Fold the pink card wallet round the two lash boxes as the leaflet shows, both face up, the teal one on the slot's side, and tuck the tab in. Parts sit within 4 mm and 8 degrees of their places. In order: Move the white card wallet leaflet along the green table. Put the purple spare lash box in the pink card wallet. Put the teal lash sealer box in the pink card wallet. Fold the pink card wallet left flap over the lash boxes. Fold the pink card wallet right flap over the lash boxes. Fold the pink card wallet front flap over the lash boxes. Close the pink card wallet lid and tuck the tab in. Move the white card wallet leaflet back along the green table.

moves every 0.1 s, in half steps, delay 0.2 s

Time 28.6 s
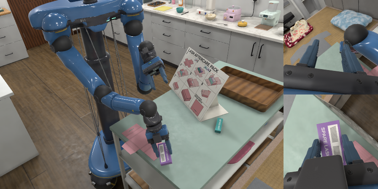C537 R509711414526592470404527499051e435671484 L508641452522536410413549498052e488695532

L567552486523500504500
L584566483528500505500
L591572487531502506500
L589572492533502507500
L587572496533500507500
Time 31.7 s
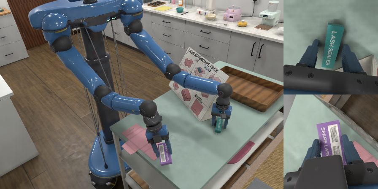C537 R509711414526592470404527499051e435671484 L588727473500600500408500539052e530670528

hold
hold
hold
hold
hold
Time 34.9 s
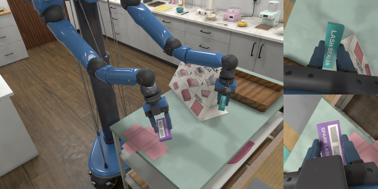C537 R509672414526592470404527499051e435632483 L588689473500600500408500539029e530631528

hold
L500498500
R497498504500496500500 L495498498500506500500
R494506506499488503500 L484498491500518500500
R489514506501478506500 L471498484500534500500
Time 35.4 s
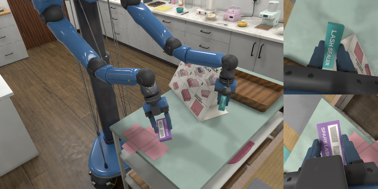C537 R509672414526592470404527499051e435632484 L588689473500600500408500539029e530631528

R484522509502468508500 L458498477500550500500
R479526512500462509500 L449500473500560500500
R476528515499460507500 L443502472500562500500
R476526518499458507500 L441502475500562500500
R474526519501458506500 L443502479500564500500
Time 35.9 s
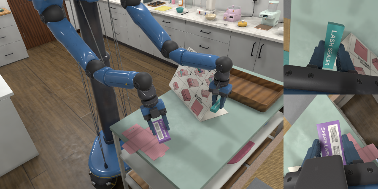C537 R506676416527594477405521476051e432634483 L579689468501600500428501570029e525634527

R474526519500460504500 L442502482500564500500
R473526522500458504500 L440502483501564502500
R470526524500458504500 L438504484501562502500
R467526523499458503500 L438506484500562500500
R466528526499458503500 L438506486500564500500
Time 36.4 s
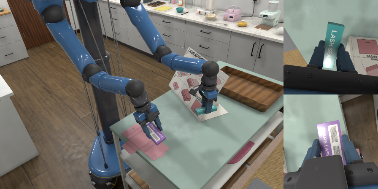C537 R499684422529595488421516440051e426640485 L563690462500600500482500598029e516640526

R467526527498458501500 L437506489500564500500
R465526528500460500500 L436508492500562500500
R462528530499460498500 L435508494500562500500
R461528533499458498500 L434508495500564500500
R461526533499458498500 L432510496501564502500
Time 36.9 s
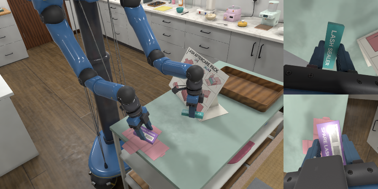C537 R489692428530595499451514414051e419648488 L545692458500600500542500591029e506646527

R459524534500458496500 L433510498503562501500
R458526535499458494500 L432512501500562500500
R456528536499460494500 L430514502500564500500
R453528539499460494500 L429516503500564500500
R451526540498458492500 L428518506500564500500
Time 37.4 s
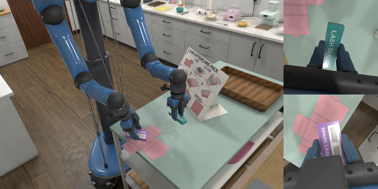C537 R478699438532594510490514402051e410655493 L527695457500600500586500551029e497652530

R450526541498458492500 L427520508500564500500
R451526543498460492500 L426522511500562500500
R449526544497460490500 L426526511501562502500
R447526545498460488500 L425530514501562502500
R444526547498460488500 L424536515500564500500
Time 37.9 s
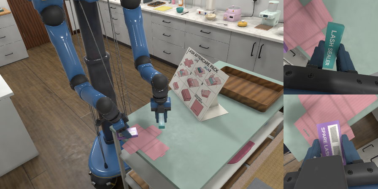C537 R465707449532592521529511405051e400662502 L507700459501600500600499491029e487657535

R446526548498462488500 L425546516500562500500
R448524547498464488500 L429556516500558500500
R454520541499468489500 L441556517498548501500
R469514526499478494500 L463544511498530501500
R483508514500488496500 L482530505500514500500
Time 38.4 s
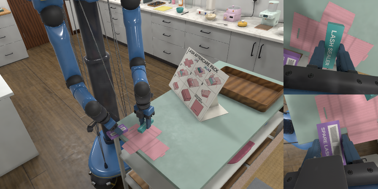C537 R450714461534589531563503422051e390667513 L486712462501600500577500436029e479662542

L494514501501506502500
hold
R500498500
hold
hold
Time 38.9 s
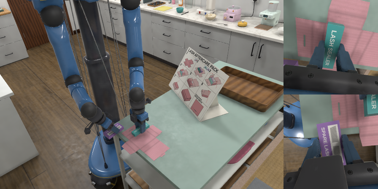C537 R445717465534588534571500430051e388668516 L480719464500600500566500425029e477663544

hold
hold
hold
L497514495
L494528489
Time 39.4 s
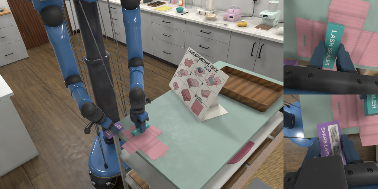C537 R445716465534588534571500430051e388668516 L480719464500600500566500425029e477663544

L493530488
L494526489
L496518493
L495512496
hold
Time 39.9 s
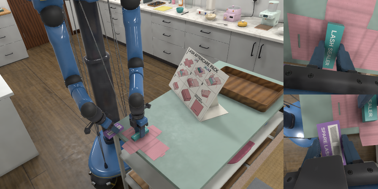C537 R445716465534588534571500430051e388668516 L479726461500600500567500425029e477661541

L498502501500500500511
hold
hold
L500500500
hold
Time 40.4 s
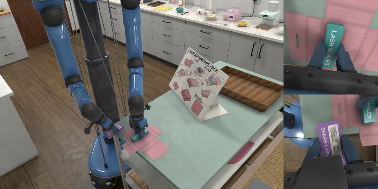C537 R445716465534588534571500430051e388668516 L479727461500600500567500425029e477661540

hold
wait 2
L500478500
L500458504500500500540
L502458520500500500540
L508468539500500500540
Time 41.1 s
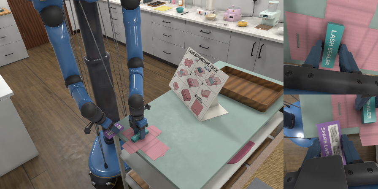C537 R445716465534588534571500430051e388668516 L479726461500600500567500425040e477661541

L518474566500500500540
L529478582500500500534
L548494563
L565510526502500499500
L561528482
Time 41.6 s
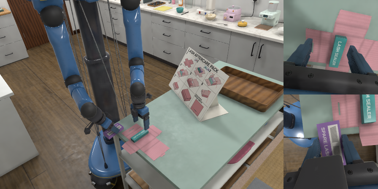C537 R445716465534588534571500430051e388668516 L482717474500600499567500425080e477666554

L545540453
L526536456
R500500500 L512526475
L502512492499500498500
L500502500
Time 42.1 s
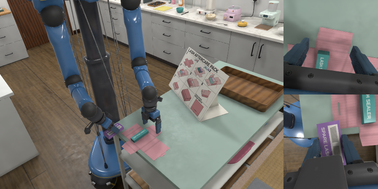C537 R445716465534588534571500430051e388668516 L496724471500600501567501425093e481665549

hold
hold
hold
hold
L500500500
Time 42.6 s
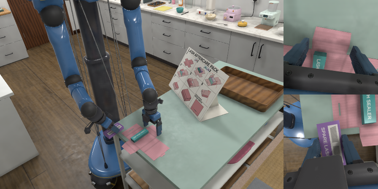C537 R445716466534588534571500430051e388668516 L496726470500600500567500425093e482664548

L500500500
hold
hold
hold
L500510500
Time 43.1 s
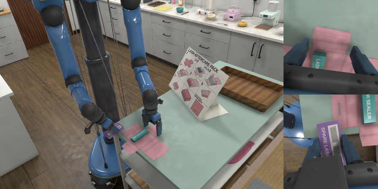C537 R445716466534588534571500430051e388668516 L496726469500600500567500425093e482664548

L500518500
L501516502
L500508500498500501500
L498504501
hold
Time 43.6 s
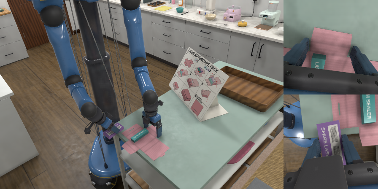C537 R445716465534588534571500430051e388668516 L496729469500600500567500425093e482664548

L498504501500500500492
hold
hold
hold
hold
hold
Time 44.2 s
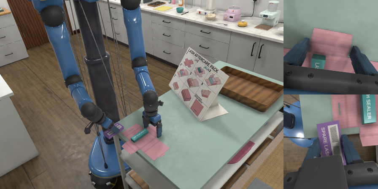C537 R445716466534588534571500430051e388668516 L496729469500600500566500425088e482664548

L501504502
L500504512
L497504524500498500500
L496504539500496500500
L494504551500496500500
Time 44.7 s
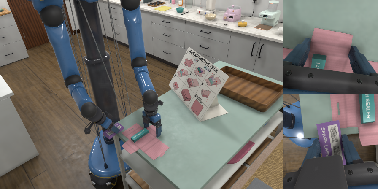C537 R445716465534588534571500430051e388668516 L496729471500600500567500426087e482664549

L492504557500496500500
L493504554499496498500
L492504552500496500500
L492504552503496501500
L496504543
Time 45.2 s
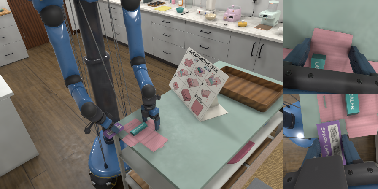C537 R445716466534588534571500430051e388668516 L494729484500600499570499428087e479668561

L498504533500498500507
L497504520
hold
hold
L499504503
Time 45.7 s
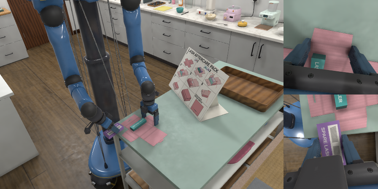C537 R445716465534588534571500430051e388668516 L493729492500600499571500430087e478670570

hold
R502498499
R515490494 L501494502
R533480486 L500486504500500500491
R555476479 L501476513
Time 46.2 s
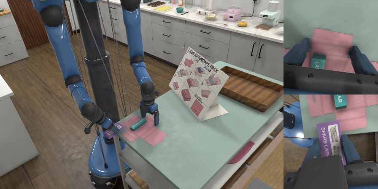C537 R445716465534588534571500430051e388668516 L493729492500600500571500430094e478670570

R573478476 L501470531
R582482475 L509470557499500498500
R583486481 L519474567498500496500
R586492494 L541488530
R582500508 L559504479499500498500
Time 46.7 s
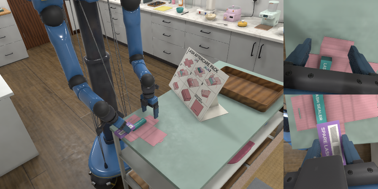C537 R464711459534588535571501430051e397664506 L494722501501600499571499430084e476670578

R561516528 L558516448499500498500
R539528542 L544524439499500498500
R516528537 L527522453
R503520521 L513516474
R497510511 L504508491
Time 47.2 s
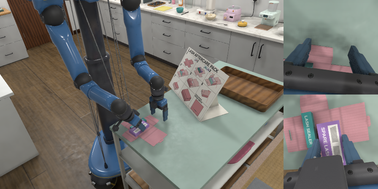C537 R481714465534588534571500430051e406661503 L508725493502600498571497430084e479670571

hold
hold
R500500500
R503504501
R510514510 L501504497499500498500
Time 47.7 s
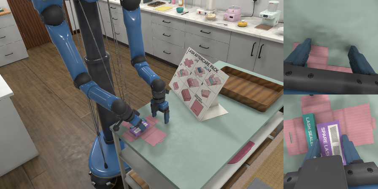C537 R480716467534588534571500430051e405662505 L509727492502600498571497430084e480669568

R520526519498500501500 L501508497
R524528523 L500508500
R522526520 L500506500
R516520516
R510512510
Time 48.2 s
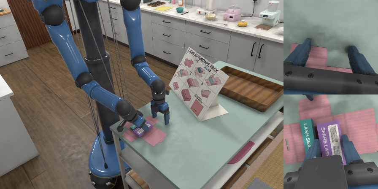C537 R485722471533588534571500430051e407662506 L509728491503600497571496430084e480669568

R506508506
R504504503500500500510
R501500502500500500506
R500500500
hold
